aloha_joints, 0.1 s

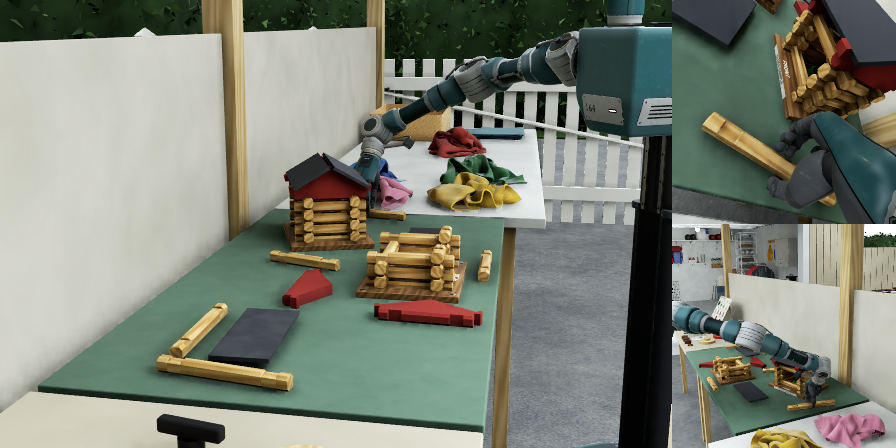R joints 47 77 -80 43 149 -65 -107, 398 -608 30, 0 -2 -100, 67 74 -1, 33, tips 15 23 124, 23 71 126, 6 71 125, -10 40 66, -21 39 59. Torso joints 740. Base. Camera 1197 1530 524, -30 -92 -23, -95 31 -1
[0.817, 1.347, -1.403, 0.758, 2.604, -1.140, -1.859, 0.34, 0.015, 0.023, 0.124, 0.023, 0.071, 0.126, 0.006, 0.071, 0.125, -0.010, 0.040, 0.066, -0.021, 0.039, 0.059, 0.740, 0.000, 0.000, 0.000]

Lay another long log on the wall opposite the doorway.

[0.805, 1.328, -1.401, 0.736, 2.605, -1.135, -1.869, 0.34, 0.015, 0.022, 0.124, 0.023, 0.071, 0.126, 0.006, 0.071, 0.125, -0.010, 0.040, 0.066, -0.022, 0.039, 0.059, 0.740, 0.000, 0.000, 0.000]
